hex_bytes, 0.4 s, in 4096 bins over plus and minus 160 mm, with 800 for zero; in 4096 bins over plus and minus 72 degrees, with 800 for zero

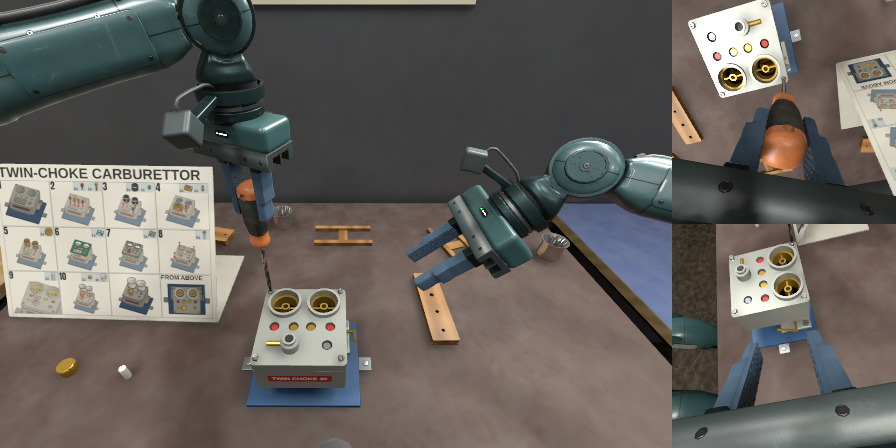R 117 299 299, -72 70 0, 0 -1 100, 43. L -109 223 334, 0 100 0, -89 0 46, 31. Base. Head 0 37. Camera 518, 0 60 80, 100 0 0

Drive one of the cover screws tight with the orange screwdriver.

8008008008008008009B77F47F77F97FE805276FFF800800800800800
